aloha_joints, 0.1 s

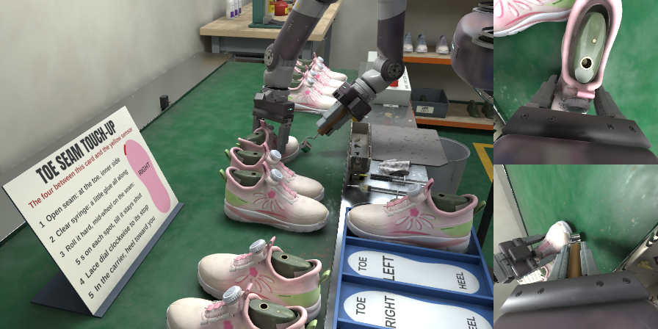R joints -11 39 78 69 -22 -50 -94, 416 -58 63, 59 40 -70, -57 -42 -71, 22. L joints -19 82 5 61 -19 34 -70, 528 70 39, 5 18 -98, 97 -25 0, 68. Torso joints 848. Base. Camera 149 1017 512, 38 -80 -46, -91 -42 0
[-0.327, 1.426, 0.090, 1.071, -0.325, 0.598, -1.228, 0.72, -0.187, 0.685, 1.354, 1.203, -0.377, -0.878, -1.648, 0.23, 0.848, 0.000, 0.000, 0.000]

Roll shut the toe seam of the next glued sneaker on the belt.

[-0.327, 1.448, 0.090, 1.059, -0.317, 0.582, -1.259, 0.62, -0.200, 0.739, 1.335, 1.138, -0.360, -0.898, -1.643, 0.13, 0.846, 0.000, 0.000, 0.000]
